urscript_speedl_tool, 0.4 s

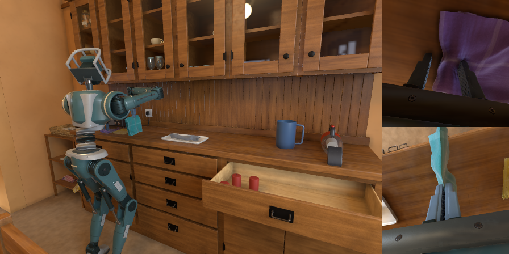R -476 235 1693, -1 100 0, -87 -1 49, 3. L -845 398 1985, -1 100 1, 87 1 -50, 43. Base. Camera 599, -1 20 98, 100 3 0

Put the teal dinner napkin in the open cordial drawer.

speedl(in_tool([0.000, 0.000, 0.000, 0.00, 0.00, 0.00]), a=5) # right
rq_move(254) # right
speedl(in_tool([0.000, 0.003, 0.007, -0.08, 0.02, 0.00]), a=5) # left
rq_move(156) # left
set_base([0.000, 0.000, 0.000])
